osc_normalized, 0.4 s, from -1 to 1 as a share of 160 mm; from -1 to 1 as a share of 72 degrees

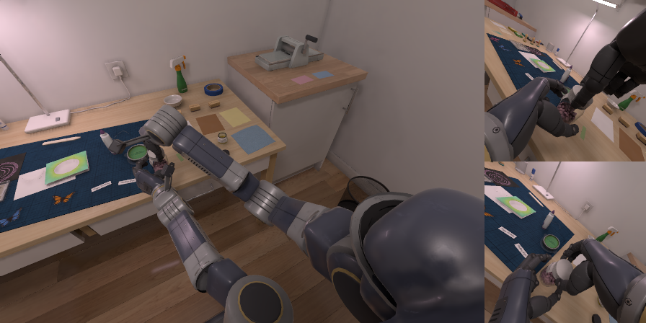R 629 2 134, 18 8 -98, 96 18 19, 39, tips 14 19 124, 24 73 125, 5 74 125, -10 43 56, -22 41 51. L 631 8 83, 86 -41 -31, -47 -87 -14, 72, tips 15 -3 124, 24 -91 125, 6 -91 125, -10 -40 66, -22 -40 59. Camera 105 -38 566, 61 -32 -72, -46 -89 0

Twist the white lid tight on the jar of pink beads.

[0.000, 0.000, 0.000, 0.000, 0.000, 0.000, 0.49, 0.000, 0.000, 0.000, 0.000, 0.000, 0.000, 0.000, 0.000, 0.000, 0.000, 0.000, 0.000, 0.000, 0.000, 0.000, 0.006, -0.004, 0.002, 0.000, 0.000, 0.000, -0.28, -0.001, -0.038, 0.000, 0.000, 0.032, 0.000, -0.001, 0.033, -0.002, 0.000, 0.000, 0.000, 0.000, 0.000, 0.000]
